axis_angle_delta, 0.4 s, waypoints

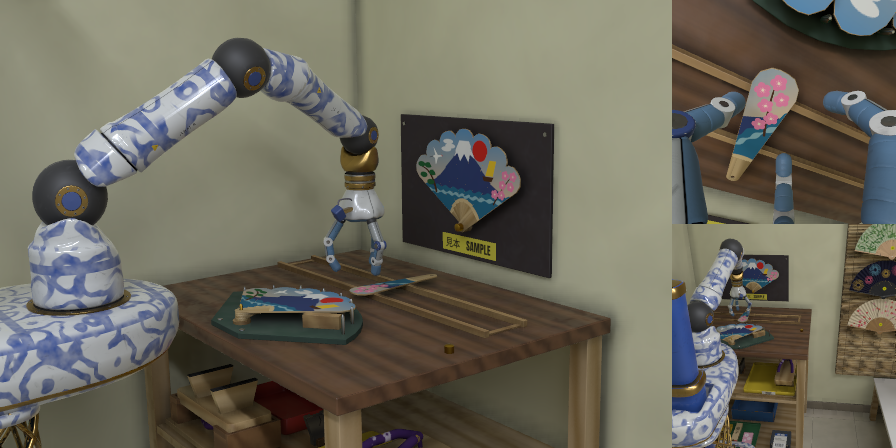R 622 4 64, 0 0 -100, 7 100 0, 81, tips 0 -48 147, 42 24 147, -42 24 147. Base. Camera -391 -1358 473, 56 80 -19, 82 -58 -3

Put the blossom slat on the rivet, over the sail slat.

position: 1.7 -0.6 -3.1; rotation: -0.03 -0.28 -0.96 0.5; gripper: 6.8; thumb: 0.0 0.4 -0.1; index: -0.4 -0.2 0.0; middle: 0.6 -0.3 -0.1
base: 0.0 0.0 0.0
